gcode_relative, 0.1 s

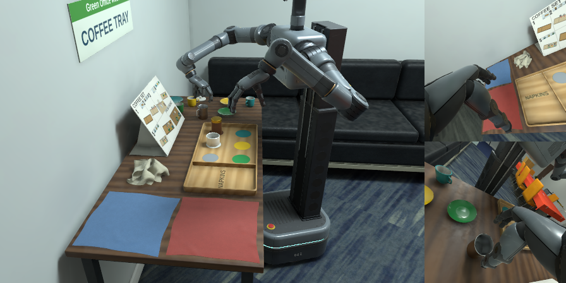R 455 -286 127, 0 0 -100, -75 66 0, 86, tips 16 -4 123, 28 98 124, 6 98 124, -13 40 66. L 417 441 381, 0 0 -100, -100 0 0, 96, tips 17 13 122, 29 -106 123, 6 -107 125, -18 -107 121. Base. Camera 759 1527 868, -17 -86 -49, -98 20 -2

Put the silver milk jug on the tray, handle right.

T1 G91 G1 X0.3 Y-0.6 Z-3.1 A0.0 B0.0 C0.0 S86.2
